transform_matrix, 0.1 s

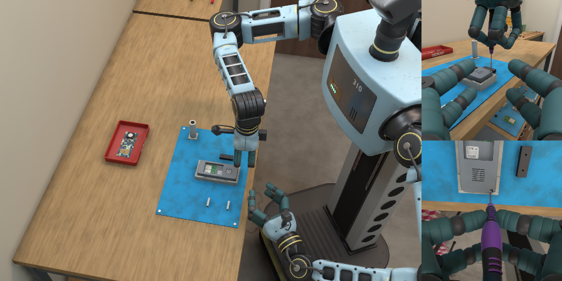R 376 -20 78, -3 -1 -100, -42 -91 2, 3, tips 18 -10 107, 19 9 108, -19 5 109, -19 -5 109. L 378 104 74, 11 -99 5, -99 -11 0, 33, tips 19 25 131, 19 -25 131, -19 -25 132, -19 25 131. Base. Camera 707 680 1135, -19 -59 -79, -95 31 0
right matrix: 0.909 -0.417 -0.031 0.376 -0.417 -0.909 -0.010 -0.020 -0.024 0.022 -0.999 0.078; gripper: 0.003; thumb: 0.018 -0.010 0.107; index: 0.019 0.009 0.108; middle: -0.019 0.005 0.109; ring: -0.019 -0.005 0.109
left matrix: -0.004 -0.994 0.114 0.378 0.051 -0.114 -0.992 0.104 0.999 0.002 0.052 0.074; gripper: 0.033; thumb: 0.019 0.025 0.131; index: 0.019 -0.025 0.131; middle: -0.019 -0.025 0.132; ring: -0.019 0.025 0.131
base: 0.000 0.000 0.000

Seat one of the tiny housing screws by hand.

right matrix: 0.988 -0.150 -0.028 0.375 -0.151 -0.988 -0.019 -0.026 -0.025 0.023 -0.999 0.075; gripper: 0.000; thumb: 0.018 0.000 0.100; index: 0.028 -0.006 0.094; middle: -0.019 -0.013 0.092; ring: -0.019 0.013 0.092
left matrix: -0.003 -0.994 0.114 0.378 0.051 -0.114 -0.992 0.104 0.999 0.002 0.051 0.074
